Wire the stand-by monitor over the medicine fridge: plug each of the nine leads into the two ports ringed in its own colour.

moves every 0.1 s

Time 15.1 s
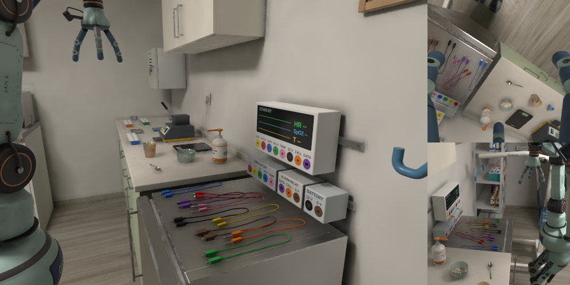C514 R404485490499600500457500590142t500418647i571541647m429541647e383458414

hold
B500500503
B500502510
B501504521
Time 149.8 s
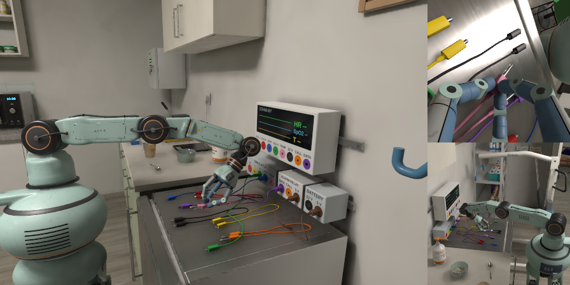C514 R495608474438572468428465561007t500486646i507504643m490508645e449546490

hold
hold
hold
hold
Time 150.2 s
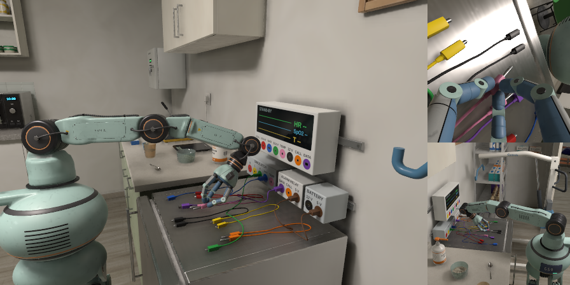C514 R495608474438572468429465561009t500485646i508505644m488507646e449545490

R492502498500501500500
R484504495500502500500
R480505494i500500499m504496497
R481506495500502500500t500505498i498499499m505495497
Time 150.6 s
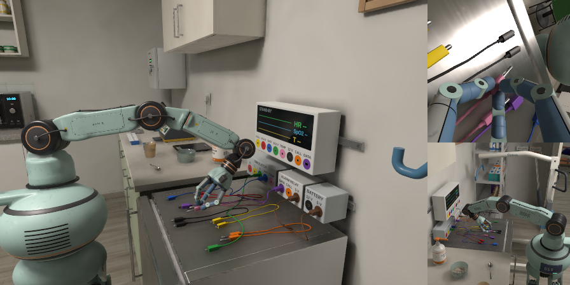C514 R488610472437572469430465562009t500485646i508505644m488507646e447534491

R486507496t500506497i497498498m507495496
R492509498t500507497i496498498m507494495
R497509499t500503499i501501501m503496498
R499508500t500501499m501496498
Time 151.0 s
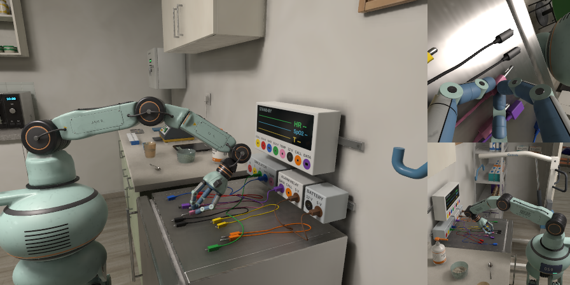C514 R484614471437571470431465563007t500486646i506504643m489507646e447530491

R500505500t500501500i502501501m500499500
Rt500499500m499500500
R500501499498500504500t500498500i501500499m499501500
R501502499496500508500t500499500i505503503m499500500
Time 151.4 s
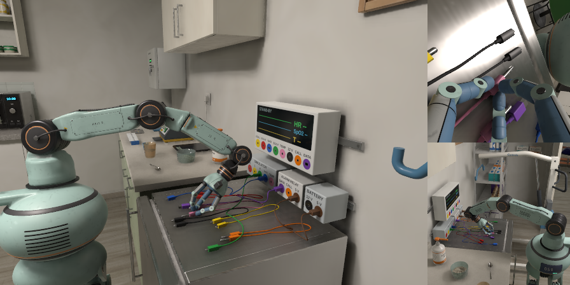C514 R484615471434568469432464564011t500484646i508504643m487508646e447533491

R502504500t500504499i501500501m504497498
Rt500508497i496497498m509494495
Rt500510496i490494495m512492494
Rt500507497i494496497m509493495
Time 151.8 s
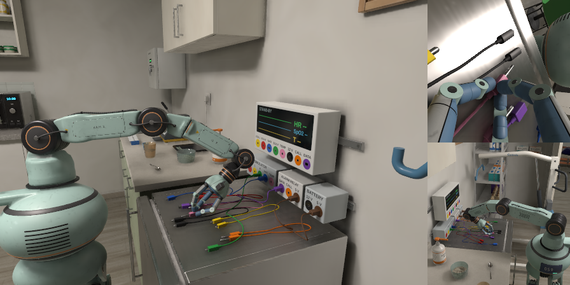C514 R485615471432566468433463564005t500487646i505503642m490509645e448539491

Rt500503499i501501501m503494498
R500499500t500504498i501501501m504493497
R500493500t500505497i500501500
R500486500t500504498i501501501m502494498
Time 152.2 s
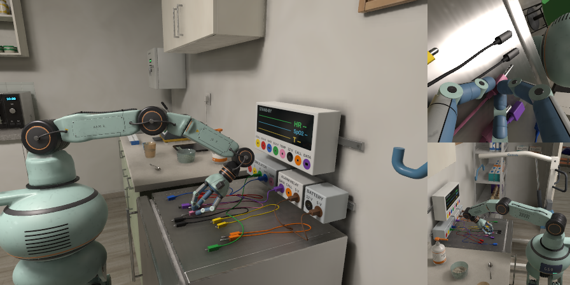C514 R485614471432566468433463564006t500486646i506503643m490508645e448538491

R500483500t500503499i502501501m501495499
R500484500
R500490500500501501500m502495498
hold
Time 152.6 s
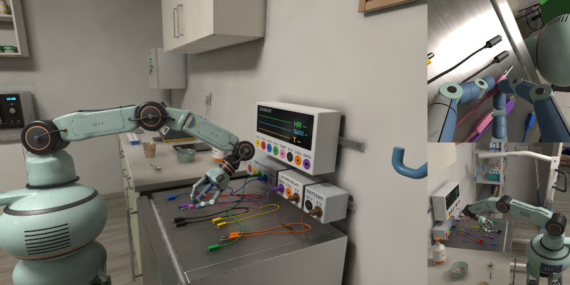C514 R485608471431565468434462565008t500485646i507504644m489508646e447534491

hold
hold
R500486501497504494500
R502472501493510487500
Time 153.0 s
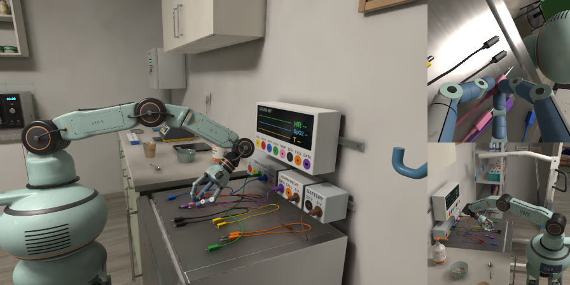C514 R485604471434568469435468569008t500485646i507504644m489508646e447531491

R506471503490517481500t500505498i499500500m503495498
R511478506489522477500t500504498i500500501m502495498
R515485508489525476500
R515489508491526476500i501500500
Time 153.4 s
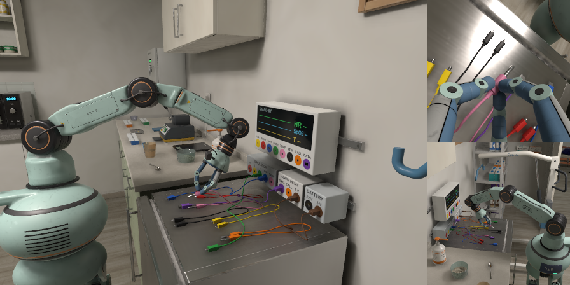C514 R489597474448582475453497588008t500486646i507504645m489508646e441514491

R515492508493526477500i500500499
R514493507494525479500t500504498m503495498
R513495506496522483500
R511496506498519486500
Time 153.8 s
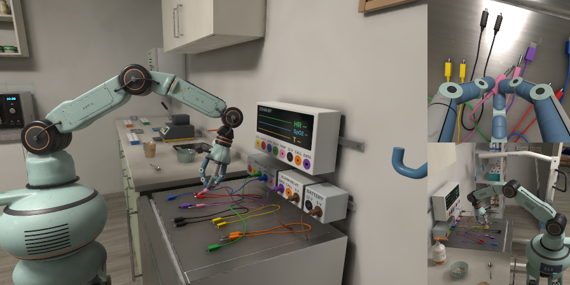C514 R497594477469594483494515599008t500486646i507504644m488508646e436504491

R512497506499522485500
R514496507500527482500
R515497508502530481500
R516497509503531481500t500505498i498499499m505494497
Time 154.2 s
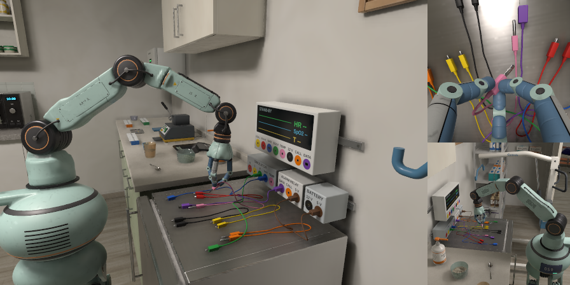C514 R503593481490599493538511592008t500486646i507504644m488508646e432496490

R516498509505532482500t500506497i497498498m506493496
R516498509507532483500t500507497i496498498m507492495
R516499508509533484500t500508497i496498498m508492495
R516500508511533485500t500509496i496498498m509491494
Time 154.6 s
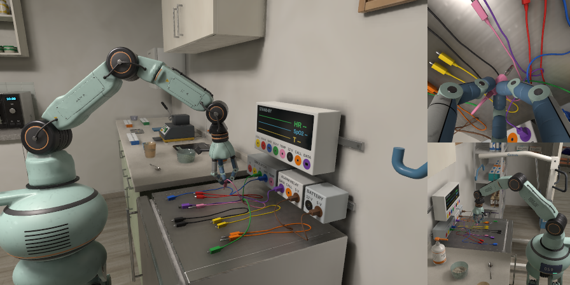C514 R511592485513599503577488562005t500486646i504502642m489508646e427490490

R516501508513532485500
R515501509514531486500
R512502508513526489500i498499499
R511502506513522491500
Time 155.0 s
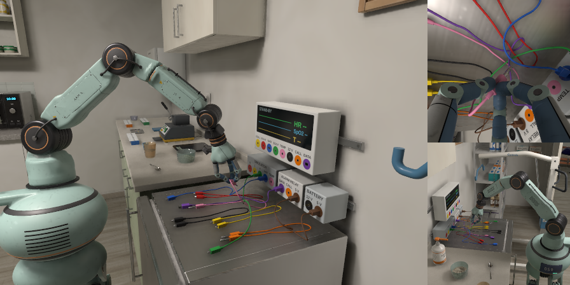C514 R517593488532594510591466524004t500487646i503502641m489508646e424487489

R512502506514521492500t500507496i500499500m506491495
R512503507516521492500t500505497i502501501m504492496
R512503507517521492500t500506497i501500501m506491496
R513503507518521492500t500508497i499500500m507491495
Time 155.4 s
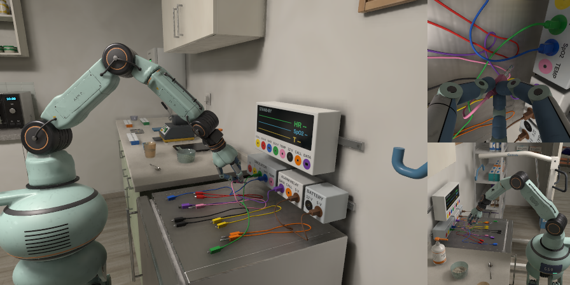C514 R524594491550585519586454480005t500486646i504502642m489507646e425487489

R513503507517519492500t500509496i497498498m508490494
R513503506517517493500
R513503506517516494500
R515504506518515494500t500507496i501500500m506491495
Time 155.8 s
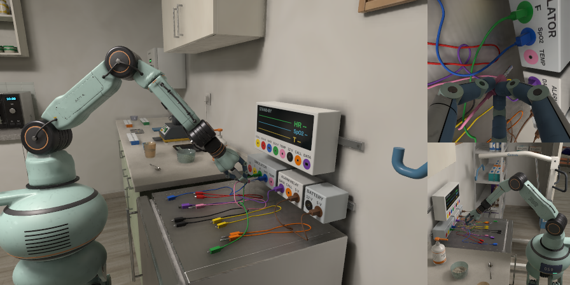C514 R529595494561575523574454451004t500487646i503502641m489507646e427490488

R520506507517513493500t500508496i499500500m508490495
R523508506514510493500i499499500m508490494
R521509504510506495500
R517508502505503496500i499499499
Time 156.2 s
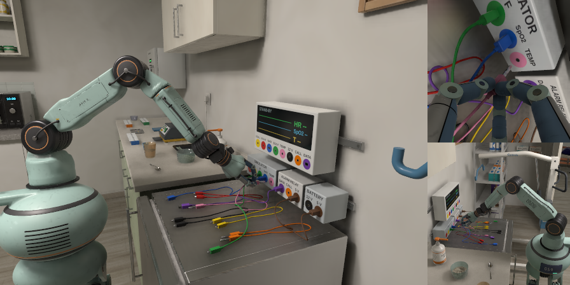C514 R539599496572564528561461431004t500486646i503502642m489507646e432497488

R509504501502501498500t500507496i501501500m506491495
R503501501t500506497i503502501m504492496
hold
Rt500505498i503501502m503493498
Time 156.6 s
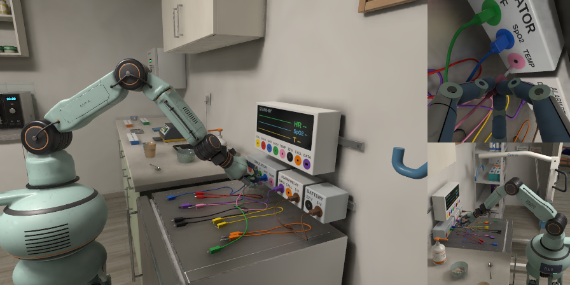C514 R540599497572563528561461431006t500486646i505503642m489507646e434499488

Rt500504498i503501502m502495498
hold
hold
R503500502
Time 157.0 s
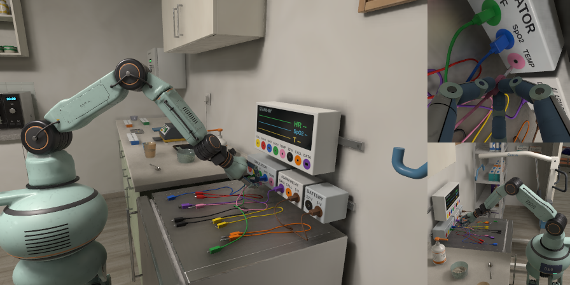C514 R540599497572563528561461431008t500486646i507504644m488508646e434499488

R506500503
R507500503
R506500503
R505500502
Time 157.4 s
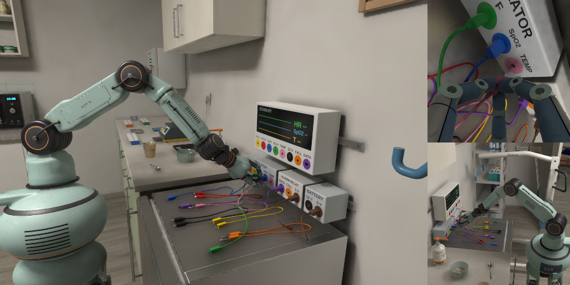C514 R543599498572563528561461431008t500486646i507504644m488508646e435501488

R504501500
R503502499
R503502499
R504501501t500503499m505495497
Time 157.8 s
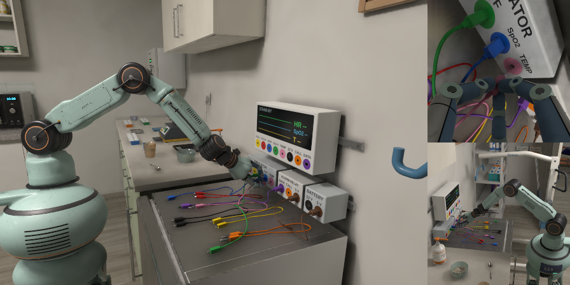C514 R545600498572563528561461431008t500486646i507504644m488508646e436502488

R504500502
R504499502
R504499502
hold
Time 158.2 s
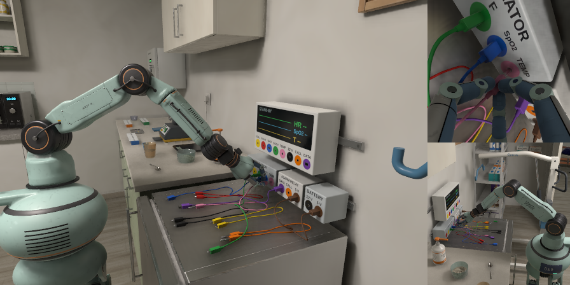C514 R546600499572563528561461431008t500486646i507504644m488507646e436503489

hold
hold
R500501501501500497500
R501501501502500494500i499500499
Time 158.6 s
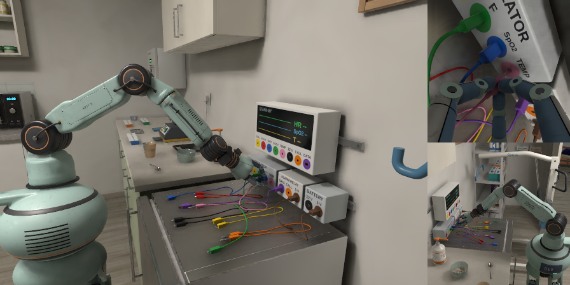C514 R546600499574561529559460430008t500486646i507504644m488507646e436503489

R501500500502500495500
Rt500505498m505495497
Ri498499499m506494496
Rt500504498i500500501m505495497
R502500500t500505498i499499500m506495497
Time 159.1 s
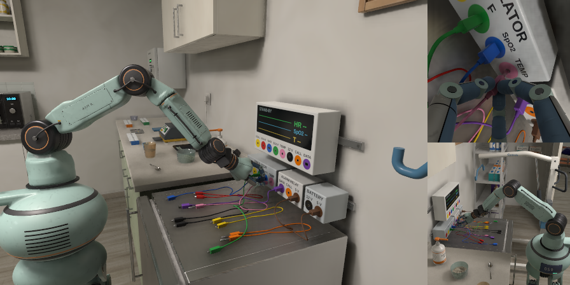C514 R546600499576558529558459430007t500486646i506503643m488507646e437504488

Rt500506497i498499499m507494496
R502500501t500507497i497498498m508493496
R503500502t500508496i496498497m509492494
Rt500509496i496498498m511492494
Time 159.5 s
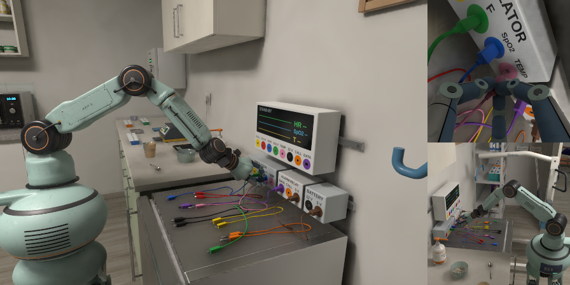C514 R547600499576558529558459430005t500486646i504502642m489507646e437504488

R503500501i496498497m511491493
Rt500509496i497498499
R503501502
R504501502i498499499
hold
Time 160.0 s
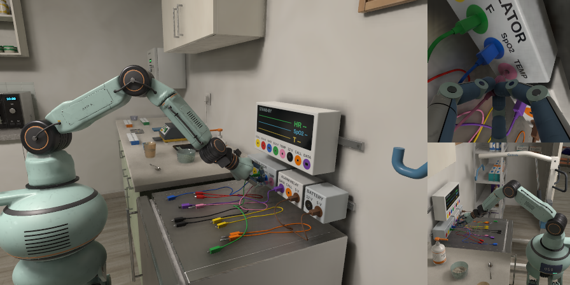C514 R547600499576558529558459430003t500486646i502501641m489507645e437505488

R505501502
R506501503
hold
hold
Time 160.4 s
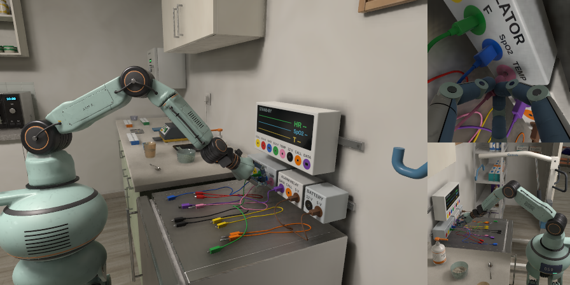C514 R548600500576558529558459430004t500486646i502501641m489507645e437505489

hold
R501500500t500514493i492496495m516488490
R500500500t500511494i493496495m513491492
Rt500504499i498499499m504497498
Rt500498500i502501500m499500500
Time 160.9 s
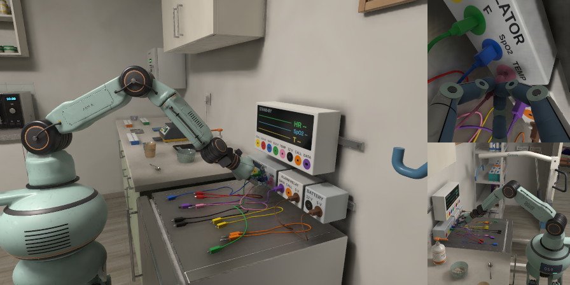C514 R548600500576558529558459430003t500487646i502501641m490508645e437505489

Rt500496500i504502500m496501500
Rt500496500i504502501m496501500
hold
Rt500499500
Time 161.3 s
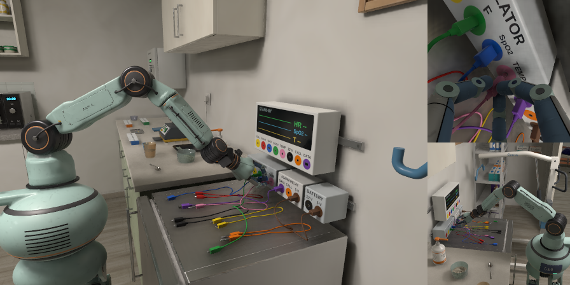C514 R548600500576558529558459430011t500482646i505503641m486509646e437505489

R499500500i505503502
Rt500499500i508505503m499500500
R494501498501500499500i509505504m498500501
R490502496501500497500t500503501i503501504m502498501
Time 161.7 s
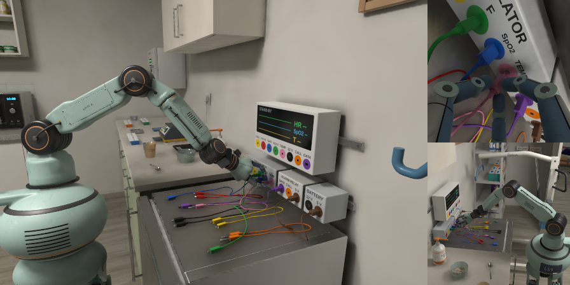C514 R546600499577557530558459429018t500482646i512507644m484509646e437504488

R493502497i501500503
R498501499i498499501m504498500
Rt500505500i496498500m505497500
Rt500505500
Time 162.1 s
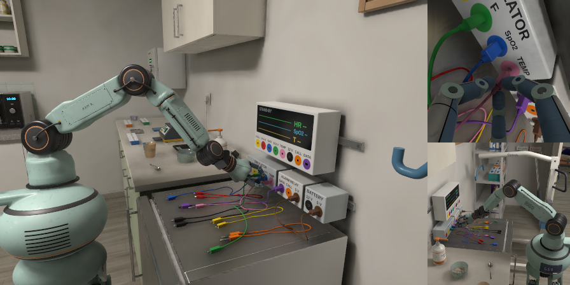C514 R545600499578556530557458429010t500487647i511506647m488507647e437504488

Rt500503499i497498499m503498499
Rt500507496i490495494m510494494
R500500500t500512493i485491490m516491489
Rt500513492i484491489m517490488
